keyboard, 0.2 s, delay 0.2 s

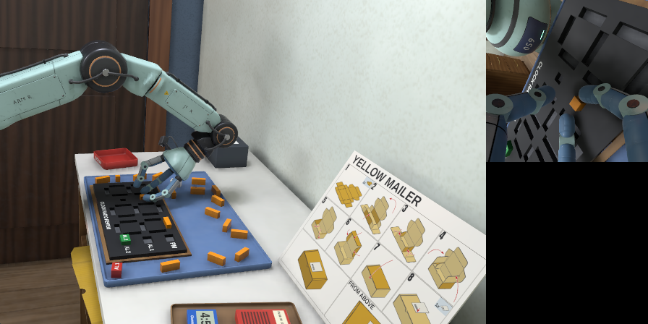R -200 562 1223, -73 63 -27, 60 78 19, 30, tips 0 -23 146, 20 12 146, -20 12 147. Base. Camera 1463, 4 35 94, 99 -10 0

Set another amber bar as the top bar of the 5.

> d17 r6 w3 i2 q2 l4
